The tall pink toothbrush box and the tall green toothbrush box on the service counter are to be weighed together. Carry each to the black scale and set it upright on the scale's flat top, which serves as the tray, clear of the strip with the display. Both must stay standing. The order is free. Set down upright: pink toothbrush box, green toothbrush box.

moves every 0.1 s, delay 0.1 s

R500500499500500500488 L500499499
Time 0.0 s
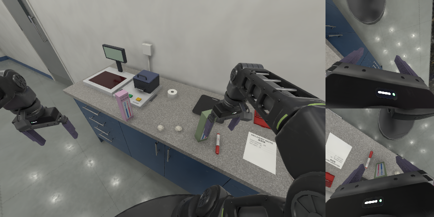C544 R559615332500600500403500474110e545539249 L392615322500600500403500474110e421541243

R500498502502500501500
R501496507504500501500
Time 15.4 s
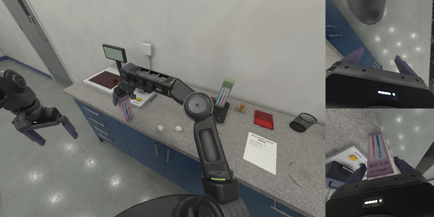C544 R436628401463587533433500426093e529574327 L392615322500600500403500474110e421542242

hold
hold
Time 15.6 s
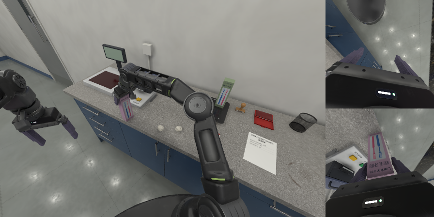C544 R436628401463587533433500426075e529574327 L392615322500600500403500474110e421542242

hold
hold
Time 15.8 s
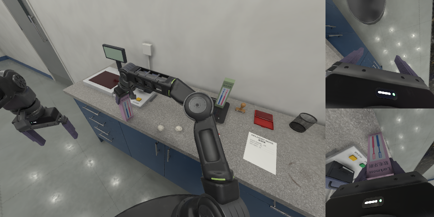C544 R436628401463587533433500426062e529574327 L392615322500600500403500474110e421542242

hold
R501499499501500500497
hold
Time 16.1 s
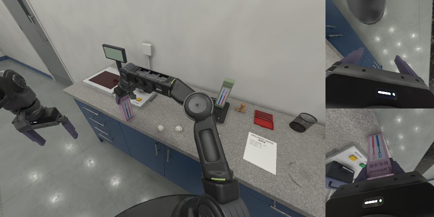C544 R436628401463587534433500426061e529574327 L392615322500600500403500474110e421542242

hold
hold
hold
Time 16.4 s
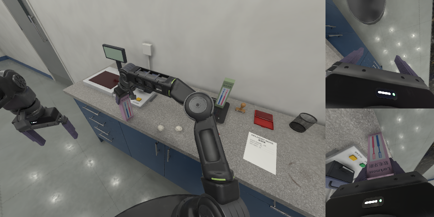C544 R436628401463587534433500426061e529574327 L392615322500600500403500474110e421542242

hold
R502489500500500500500
R506477501500501501500
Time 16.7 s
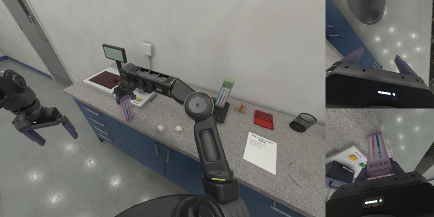C544 R436628401463587534433500426061e529574327 L392615322500600500403500474110e421542242

R517467502500506501500e506492495
R531465505500511500500e512488493
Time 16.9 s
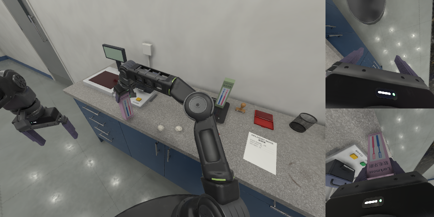C544 R437623401463586534432500426061e529573326 L392615322500600500403500474110e422542242

R543472507500514500500
R551483509500515500500
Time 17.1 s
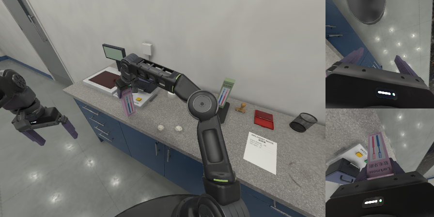C544 R443616402466586537427500432061e532570325 L392615322500600500403500474110e421542242

R556493510500515500500
R557497510500515500500
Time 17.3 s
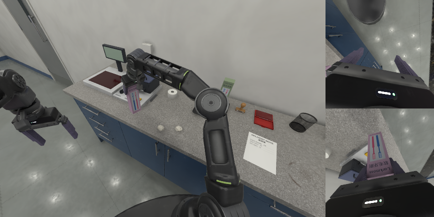C544 R454612405470586540419500441061e538566322 L392615322500600500403500474110e421542242

R557499510500516500500
R557499509500516500500
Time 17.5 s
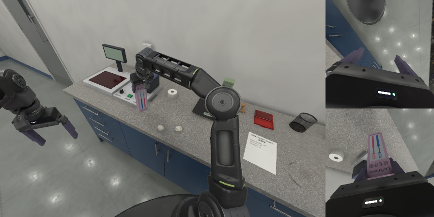C544 R467612407475586544413500451061e545562319 L392615322500600500403500474110e421542242

R557499509500515500500e521492489
R557499509499515499500e519495490
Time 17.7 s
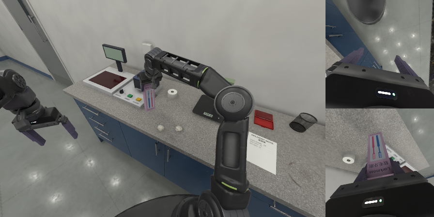C544 R479612409480586547408499462061e550560316 L392615322500600500403500474110e421542242

R556499509499516499500e515495490
R556499509500516500500e514495490
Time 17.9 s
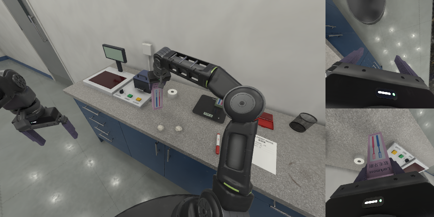C544 R491612412486586548404499473061e555558313 L392615322500600500403500474110e421542242

R556499508500516500500
R556499508500516499500
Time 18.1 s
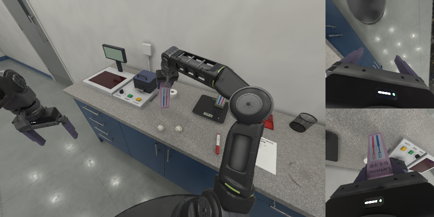C544 R504612414492586550401499485061e558557311 L392615322500600500403500474110e421542242

R556498508500515499500
R556499508500515500500
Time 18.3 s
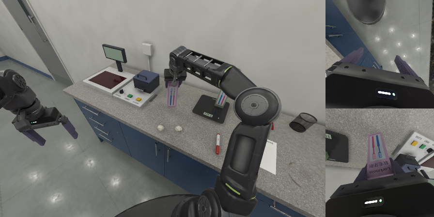C544 R516612416498587550400500497061e560556309 L392615322500600500403500474110e421542242

R556499508500516500500
R556499508500516500500
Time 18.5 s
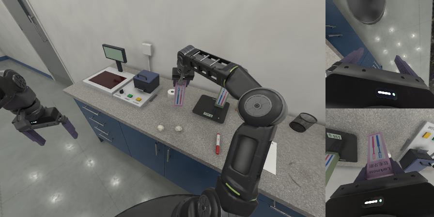C544 R528612418504587550400499508061e562556307 L392615322500600500403500474110e421542242

R556499508500516500500
R556500508500515499500e508508506
